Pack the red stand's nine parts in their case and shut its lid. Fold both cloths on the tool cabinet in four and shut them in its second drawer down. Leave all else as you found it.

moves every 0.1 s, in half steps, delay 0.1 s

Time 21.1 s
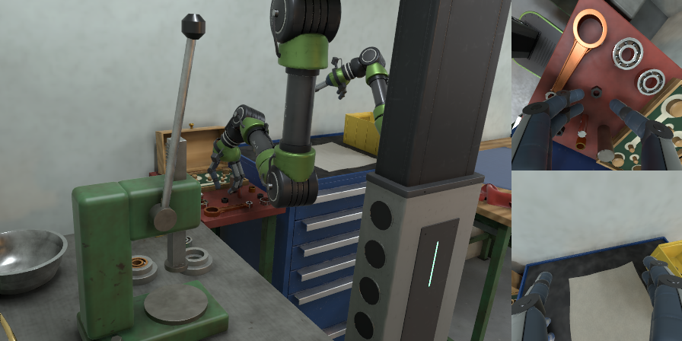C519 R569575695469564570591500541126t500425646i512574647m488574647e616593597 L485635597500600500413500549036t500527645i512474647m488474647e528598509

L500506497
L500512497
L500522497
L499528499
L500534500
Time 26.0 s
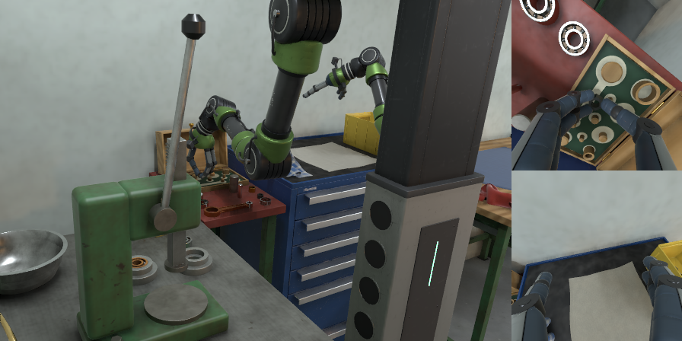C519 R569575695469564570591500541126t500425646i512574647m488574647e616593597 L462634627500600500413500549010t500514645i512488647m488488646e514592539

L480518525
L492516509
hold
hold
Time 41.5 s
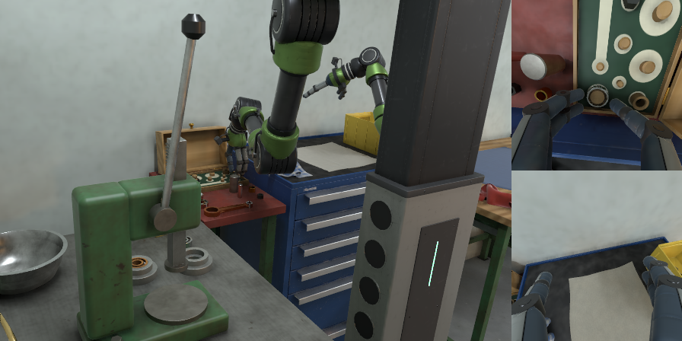C519 R570575695469564570591500541126t500425646i512574647m488574647e616593597 L492635642502600497448504585036t500527646i512474647m488474647e519591546

L540472439500492500500
L551486424500490500500
L555494417499488499500
L556500416499488499500
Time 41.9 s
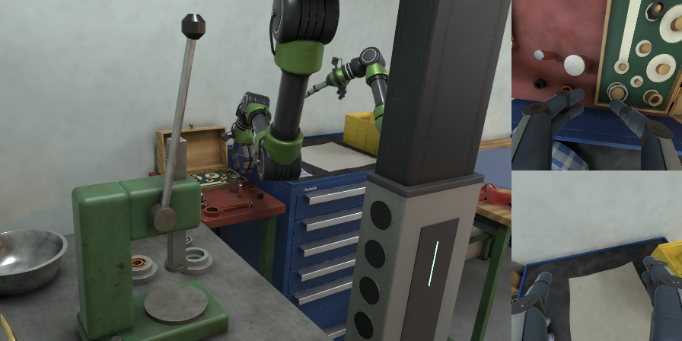C519 R570575695469564570591500541126t500425646i512574647m488574647e616593597 L498631633502600497444504583036t500527646i512474647m488474647e522593539

L556502416499488499500
L559502416499488499500
L556504416499488499500
L550516426499490499500
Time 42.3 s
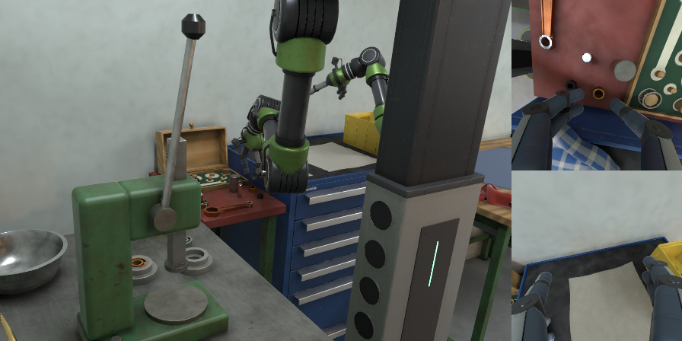C519 R570575695469564570591500541126t500425646i512574647m488574647e616593597 L507631620503600497439504579036t500527646i512474647m488474647e525596526

L540528439499492499500
L525540461
L515542478
L505534491
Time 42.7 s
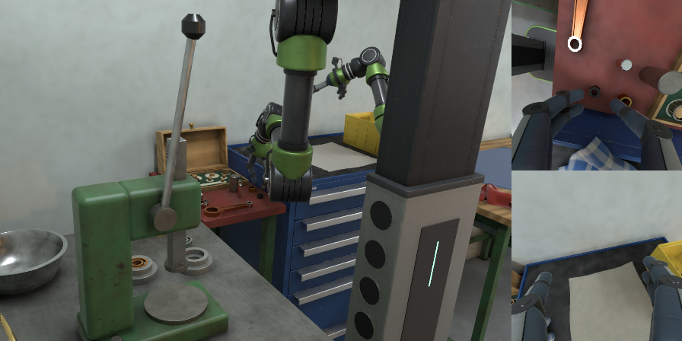C519 R570575695469564570591500541126t500425646i512574647m488574647e616593597 L513635611503600497436505577036t500527646i512474647m488474647e527598516

hold
hold
hold
hold
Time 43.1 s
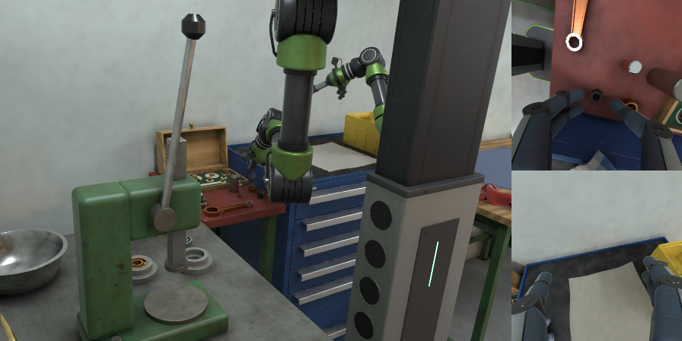C519 R570575695469564570591500541126t500425646i512574647m488574647e616593597 L513639610504600496436505576036t500527646i512474647m488474647e527598514

hold
L500504497t500498500i500501500m500501500
L500512497t500494498i500504499m500504499
L500516497t500498500i500501500m500501500
L500518497t500495499i500504499m500504499
L499520499t500499501i500502501m500502501
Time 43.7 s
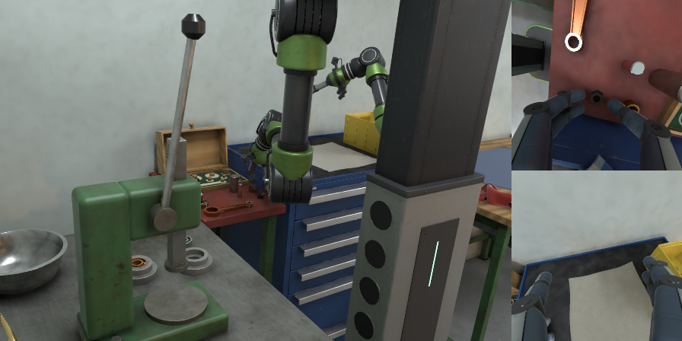C519 R570575695469564570591500541126t500425646i512574647m488574647e616593597 L513640610504600496436505576030t500524645i512476646m488476646e527598514

L499520499t500497500i500502500m500502500
L500514497499498501500t500501501
L500506497t500501500
hold
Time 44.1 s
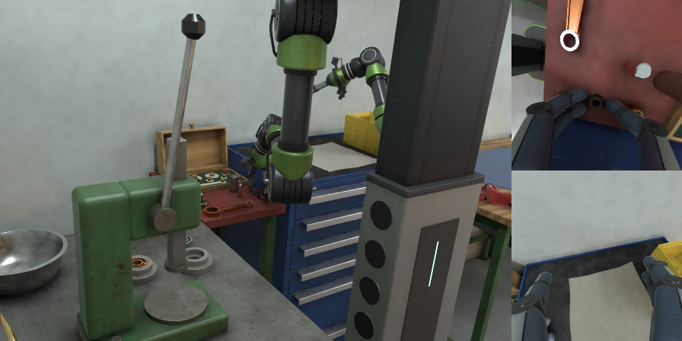C519 R570575695469564570591500541126t500425646i512574647m488574647e616593597 L513643610504600496436505576027t500522645i512478646m488478646e527598513

hold
hold
Lt500496500i500504500m500504500
hold
Li500504500m500504500
